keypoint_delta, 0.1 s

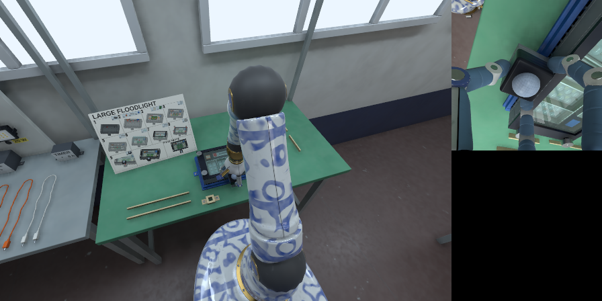R 40 727 452, 0 100 6, -27 -6 96, 49, tips 0 -29 145, 30 18 146, -28 16 146. Base. Camera 1604, 0 77 64, 100 0 0

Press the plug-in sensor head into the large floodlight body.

R499504500497499515505501486t500532483i451477464m547477465 B500500500
